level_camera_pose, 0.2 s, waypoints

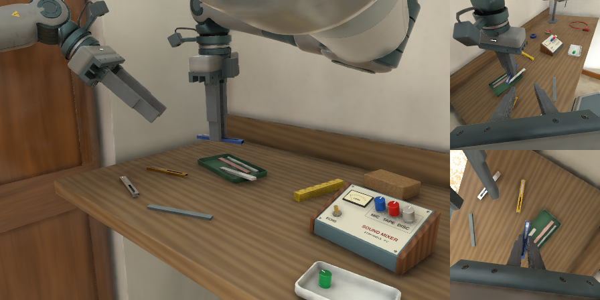R -16 193 780, 3 100 4, 46 -5 88, 13. L -139 136 736, 74 67 -5, -7 0 -100, 50. Camera 292, 0 28 96, 100 0 0
R496548445503600504546495588013 L465534434574567495493500400050

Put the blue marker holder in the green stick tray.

R497551455508599508570489571000 L464533434574567495493500400050
